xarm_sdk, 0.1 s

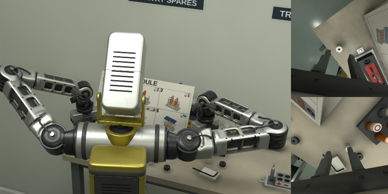R 300 -304 83, 0 1 -100, 62 -78 0, 39. L 337 169 85, 0 0 -100, 46 -89 0, 44. Base. Camera -1213 -106 1078, 89 2 -46, 4 -100 3
right.set_servo_cartesian([300.2, -303.8, 83.5, -179.8, -0.5, 38.5])
right.set_gripper_position(305)
left.set_servo_cartesian([336.8, 168.8, 85.5, 179.9, -0.1, 27.1])
left.set_gripper_position(341)
base.move(0.0, 0.0, 0.0)

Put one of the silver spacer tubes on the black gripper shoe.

right.set_servo_cartesian([302.9, -331.7, 63.5, -180.1, -0.1, 28.0])
right.set_gripper_position(328)
left.set_servo_cartesian([335.9, 169.2, 62.5, 179.9, -0.1, 27.2])
